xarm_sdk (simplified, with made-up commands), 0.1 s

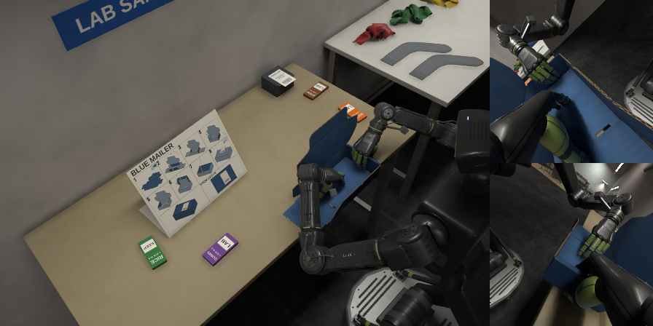R 417 -117 881, -9 9 -99, -3 100 9, 3, tips 15 37 124, 21 55 126, 5 56 125, -12 56 122, -28 56 110. L 434 74 866, 1 -5 -100, 10 99 -5, 96, tips 15 12 122, 21 -106 124, 5 -108 125, -13 -107 121, -28 -105 102. Base. Camera -117 914 2186, 51 -40 -76, -68 -73 -7
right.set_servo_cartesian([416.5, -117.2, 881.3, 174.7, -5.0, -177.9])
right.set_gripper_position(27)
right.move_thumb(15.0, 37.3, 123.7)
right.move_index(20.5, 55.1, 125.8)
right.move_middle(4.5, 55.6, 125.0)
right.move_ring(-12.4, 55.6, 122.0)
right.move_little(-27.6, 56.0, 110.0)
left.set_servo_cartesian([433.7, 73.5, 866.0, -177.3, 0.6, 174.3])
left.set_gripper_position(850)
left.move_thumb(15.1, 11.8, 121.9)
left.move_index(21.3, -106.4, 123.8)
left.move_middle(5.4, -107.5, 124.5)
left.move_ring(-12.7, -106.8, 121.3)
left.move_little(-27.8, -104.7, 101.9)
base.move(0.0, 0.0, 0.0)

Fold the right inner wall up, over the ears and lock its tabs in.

right.set_servo_cartesian([416.3, -116.9, 889.0, 173.9, -5.6, -178.4])
right.set_gripper_position(0)
right.move_thumb(21.2, 76.8, 99.9)
right.move_index(19.4, 31.3, 114.2)
right.move_middle(5.1, 45.2, 119.1)
right.move_ring(-11.7, 48.3, 118.9)
right.move_little(-26.1, 52.0, 108.9)
left.set_servo_cartesian([433.5, 76.1, 851.4, -178.6, -0.2, 175.2])
left.set_gripper_position(787)
left.move_thumb(17.3, 8.6, 123.1)
left.move_index(21.2, -106.2, 123.8)
left.move_middle(1.2, -98.8, 126.7)
left.move_ring(-12.6, -106.7, 121.3)
left.move_little(-28.5, -105.8, 101.5)
